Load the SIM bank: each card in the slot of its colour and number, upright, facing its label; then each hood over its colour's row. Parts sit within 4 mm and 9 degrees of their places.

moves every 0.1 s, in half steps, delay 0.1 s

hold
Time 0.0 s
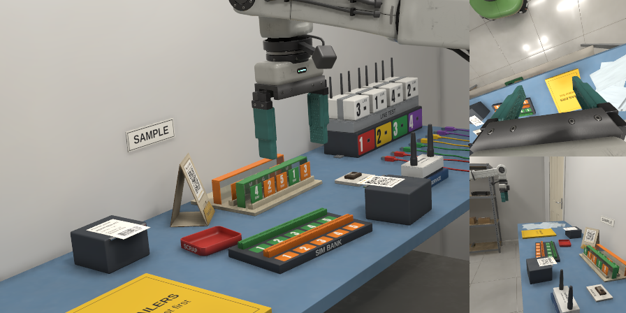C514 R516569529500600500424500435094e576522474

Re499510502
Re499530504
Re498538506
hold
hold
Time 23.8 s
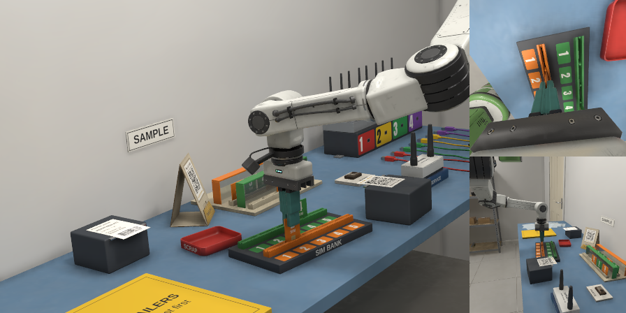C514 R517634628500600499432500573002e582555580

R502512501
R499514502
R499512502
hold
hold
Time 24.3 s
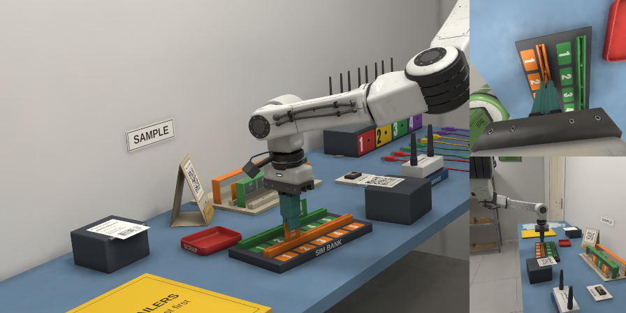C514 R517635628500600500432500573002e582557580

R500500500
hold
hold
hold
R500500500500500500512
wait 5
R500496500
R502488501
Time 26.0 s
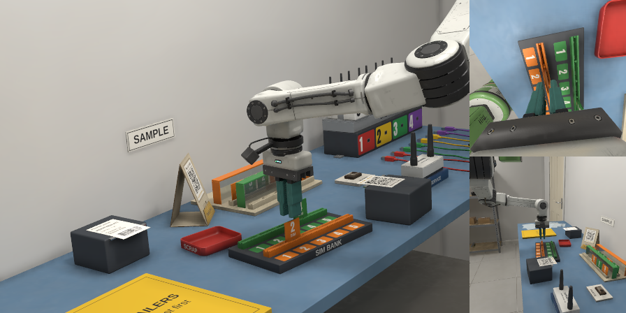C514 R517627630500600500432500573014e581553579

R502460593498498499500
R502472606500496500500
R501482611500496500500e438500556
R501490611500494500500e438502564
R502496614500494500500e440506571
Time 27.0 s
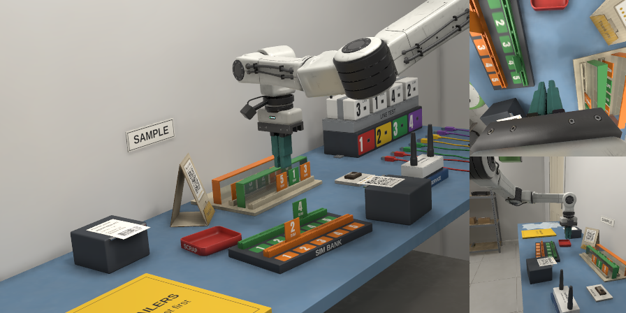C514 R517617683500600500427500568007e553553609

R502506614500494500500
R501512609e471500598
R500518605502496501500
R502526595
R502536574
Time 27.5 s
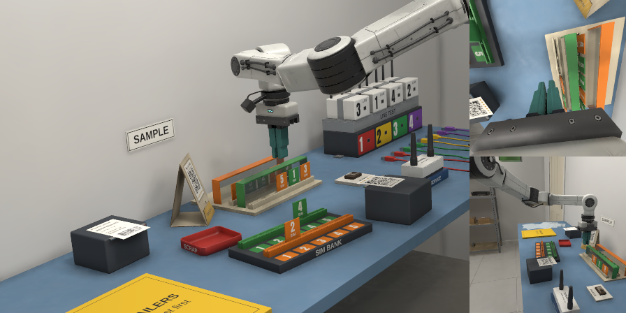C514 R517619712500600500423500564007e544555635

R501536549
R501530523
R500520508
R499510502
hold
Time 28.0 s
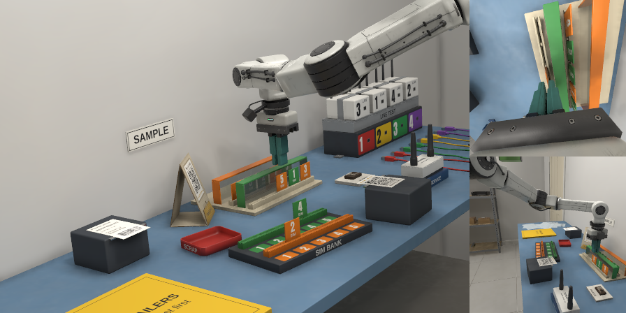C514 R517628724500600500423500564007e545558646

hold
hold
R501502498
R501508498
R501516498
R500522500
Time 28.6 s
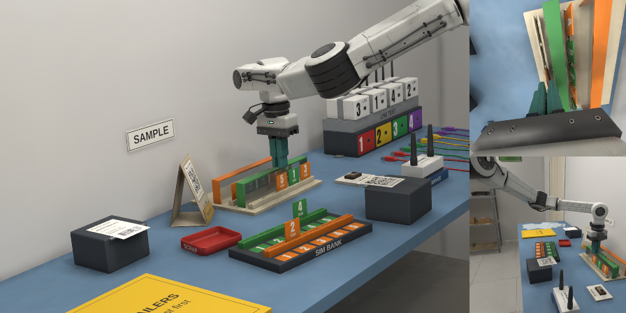C514 R517629724500600500423500564007e545559646

R500530500
R500536500
R501532498
R500520500
R500508500
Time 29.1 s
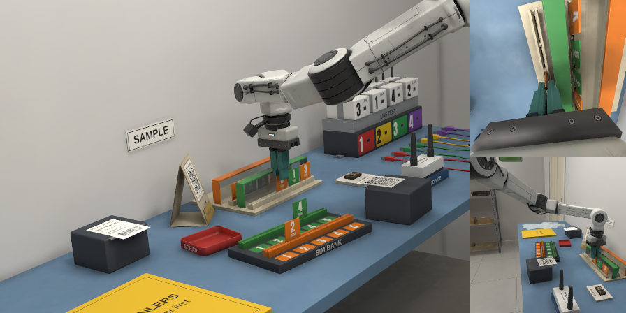C514 R517637724500600500423500564007e547563648

R500502500
hold
R500500500500500500493
hold
hold
hold
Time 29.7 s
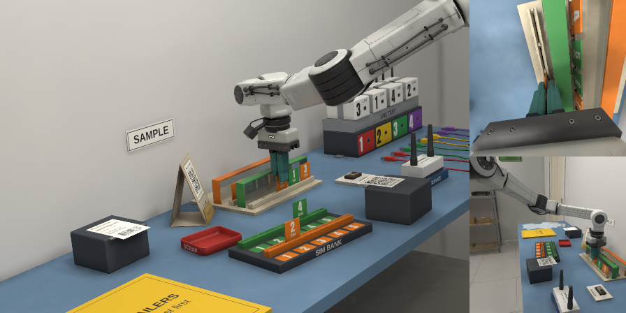C514 R517638724500600500423500564006e547563648

hold
R500498500
R500496500
R500488500
R500476500e491484495
R501454498
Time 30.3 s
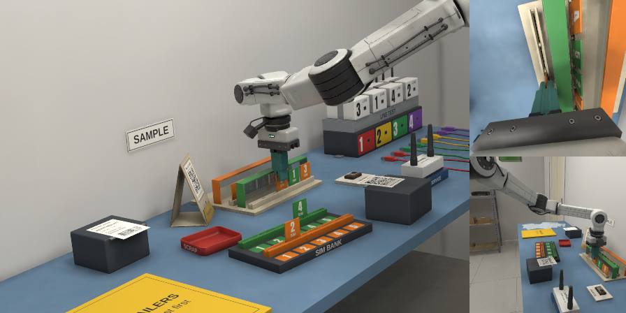C514 R517637724500600500423500564002e547563648

R501438496
R507426485
R513422471
R521428448498502499500
R529440429498504499500e503478423
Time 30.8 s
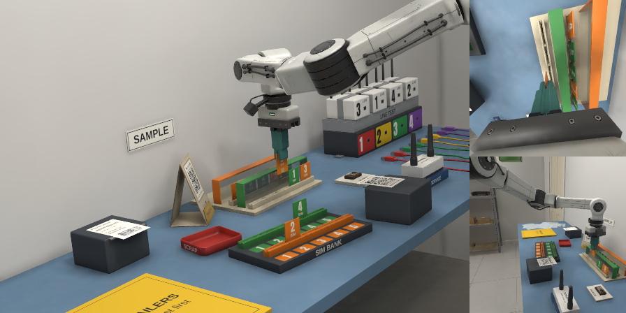C514 R519621721500600501423499564002e544556642

R536458413e512482407
R539470403501506498500e523490400
R541482397499508497500e532496399
R541490397498508499500e540498399
R543498398498506499500e548500402
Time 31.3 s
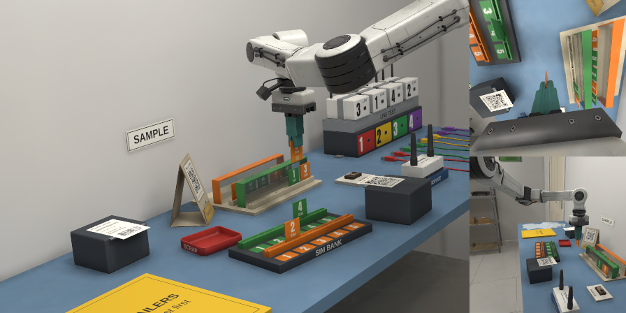C514 R528610698500600500426499567002e548552618

R543502398501508498500e556498402
R543508396501508498500
R541514397498506499500
R539524403498504499500
R536534411501504498500
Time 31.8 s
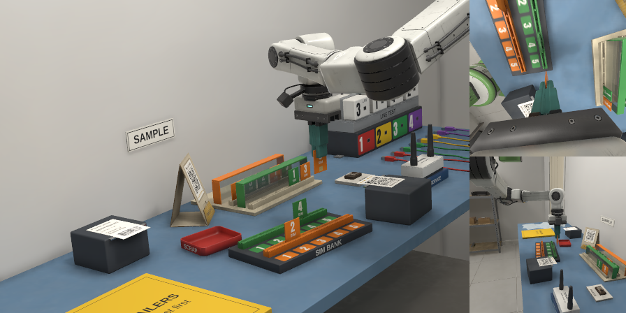C514 R539612672499600500430499572002e564552593

R530546425
R523554446500502500500
R512556470
R505550485
R501538496
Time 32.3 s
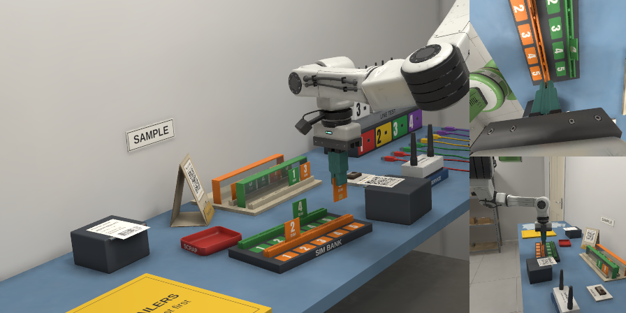C514 R546624655500600500432500574002e581556580

R503524499
R500512500
hold
hold
hold
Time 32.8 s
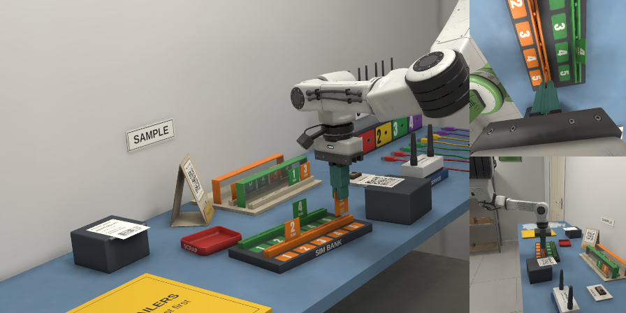C514 R546630654500600500432500573002e582558581

R500500500
R500506500
R502510501
R502512501
R500510500
R500510500
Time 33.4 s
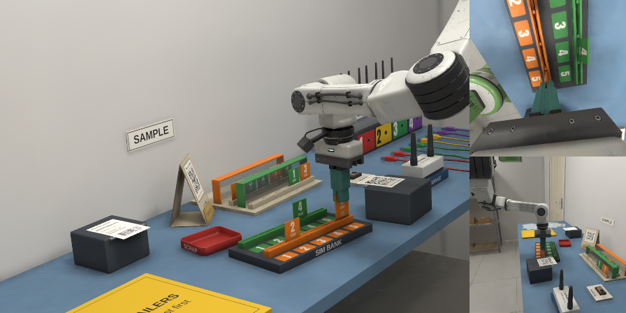C514 R546632654500600500432500574002e582559581

R500512500
R500512500
R499512502
R499512502
R501514503
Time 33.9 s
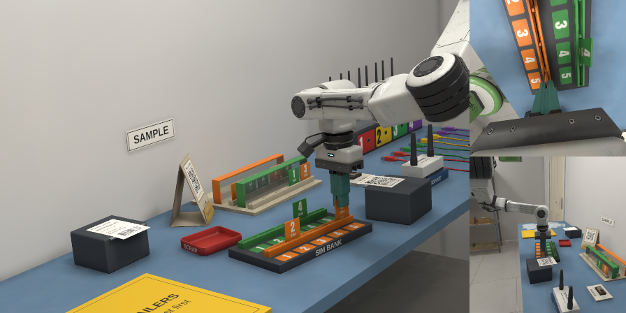C514 R546634654500600500432500573002e583560582

hold
hold
R500500500
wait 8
R500500500500500500512
hold
hold
hold
hold
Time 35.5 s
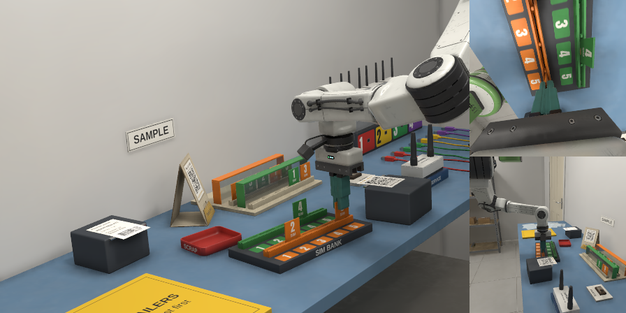C514 R546635654500600500432500573004e583561582

hold
R500496500
R500488500
R499476502
R500458506
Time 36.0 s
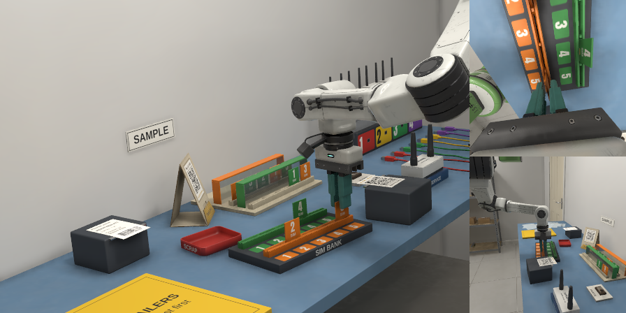C514 R546634654500600500432500573014e583560582

R497444516500500500495
R490442537
R485448562500498500500
R479460586
R477470600500496500500
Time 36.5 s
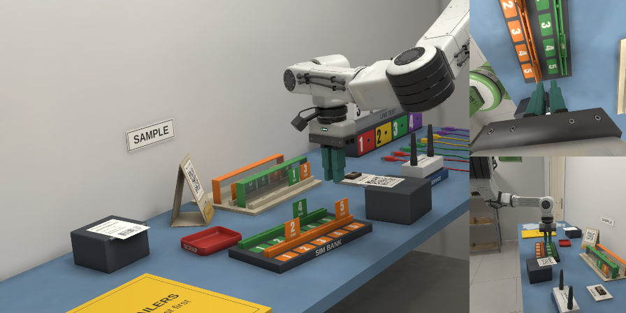C514 R544621664500600500432500573012e575556585

R475482605500494500500
R475488607500492500500
R474494609500492500500
R474498609502492501500
R474500609502494501500
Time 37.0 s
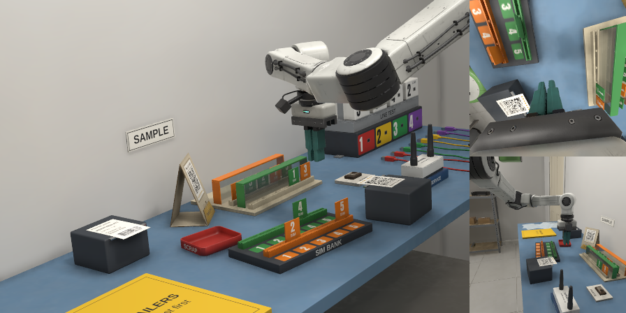C514 R537617692501600499427501569007e556559609

R472502609502494501500
R472506609499494502500
R473512605499494502500e473494605
R474520601e481494601
R476526591502496501500e490498591
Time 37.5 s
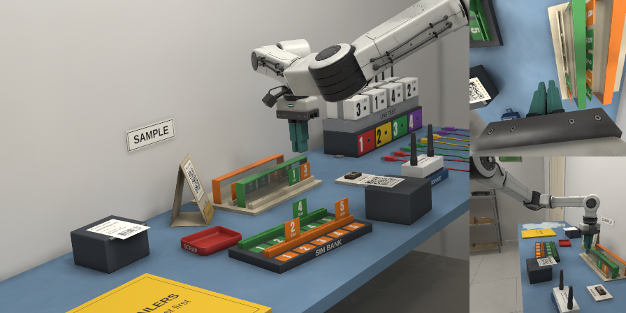C514 R529619720501600499424501565007e546559637

R482534572
R487536548
R493532523501500503500
R496522507
R497512501
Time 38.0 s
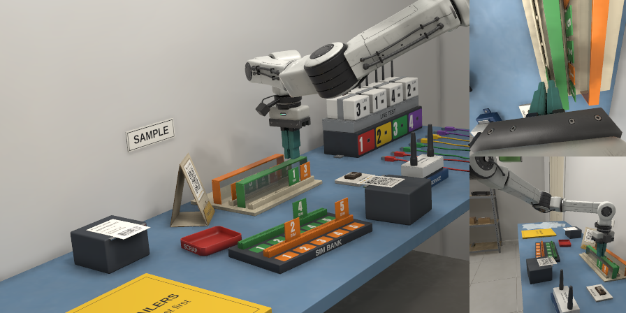C514 R526627734500600500423501564007e545560654

hold
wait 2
R501502498
R501508498
R503516499
R503522499
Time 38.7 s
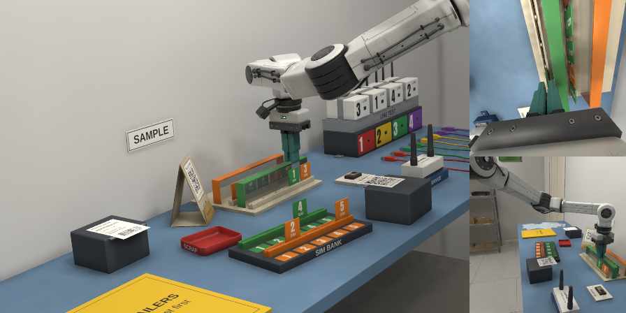C514 R526629734500600500423500564007e546561654

R500530500
R500536500
R500532500
R500520500
R500508500
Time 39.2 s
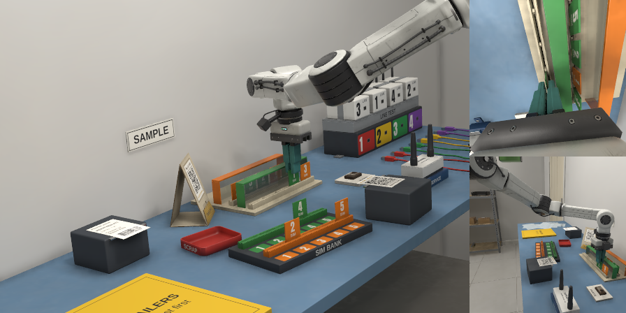C514 R526637734500600500423500564007e548565655

hold
hold
R501500498500500500493
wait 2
R500498500
hold
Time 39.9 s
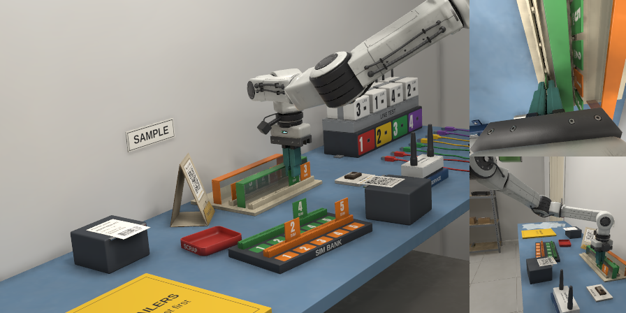C514 R526638734500600500423500564006e548565655

hold
R500492500
R500482500
R500464500
R501442498e484472491
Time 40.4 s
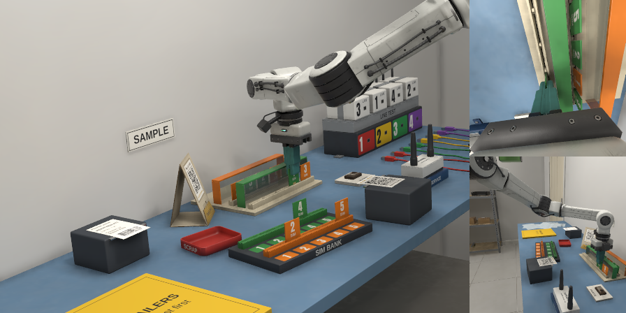C514 R526636734500600500423500564002e548565655

R497426489e481464481
R492418472e482464469
R484424451e487468450
R477436428500502500500e493474431
R470452409500504500500e499478418
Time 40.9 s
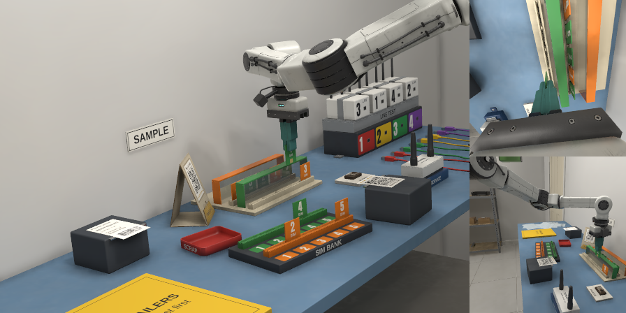C514 R524618728500600500423500564002e544557648

R469466398e507484412
R467480393498504499500e514488410
R467490391498506499500e519492412
R465496391501506498500e523492415
R465498391500506500500
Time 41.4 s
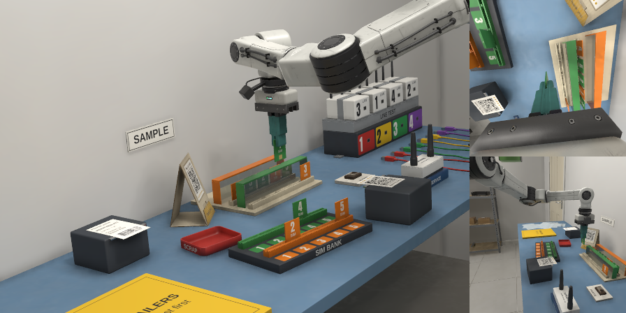C514 R516610702500600500425500567002e546553625

R465498391500506500500
R467498391498506499500
R465500391498504499500
R465500391500504500500
R465504391500506500500e532488445
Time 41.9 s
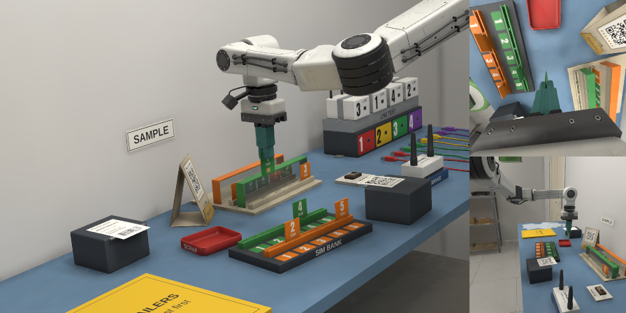C514 R507610673500600500429500570002e554551605

R465508392e533488449
R467516393500504500500e530492457
R468524396
R471536407499502502500
R477550426
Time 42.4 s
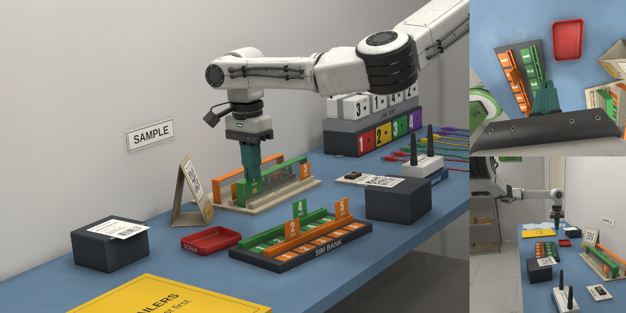C514 R499613645501600500432500573002e563549593

R484558451
R491558474
R497548491
R501534498
R500518500
